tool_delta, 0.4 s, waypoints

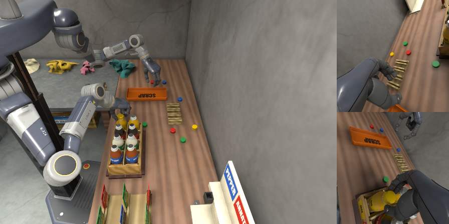R -208 671 725, -1 100 1, 68 0 73, 34, tips 14 21 124, 24 71 125, 6 70 125, -10 42 57, -22 41 52. L -73 635 977, 0 100 0, -79 0 62, 37, tips 15 -21 124, 24 -73 125, 6 -73 125, -10 -41 66, -22 -39 60. Base. Camera 834, 2 66 75, 100 -4 0

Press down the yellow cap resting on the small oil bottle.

R502504482500500500502t500499500i500501500m500504500r500498508l500498505 L500500500500500500501t500500500i500500500m500500500r500500499l500500500 B500500500
